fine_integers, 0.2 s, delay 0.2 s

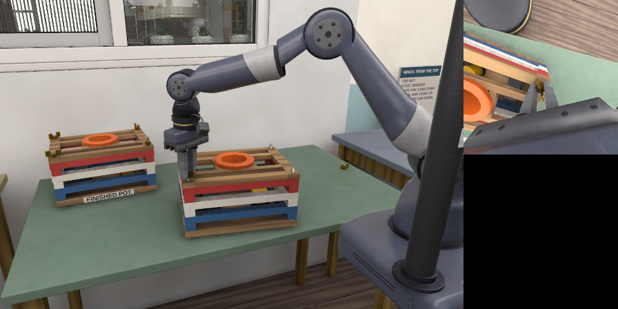R 379 484 192, 1 0 -100, -51 86 0, 17. Base. Camera -453 674 549, 88 -33 -34, -35 -94 0
37895,48394,19172,-8232,30203,3,1699,0,0,0

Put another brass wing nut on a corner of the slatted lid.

37851,48387,18822,-7436,30404,14,1309,16,21,0
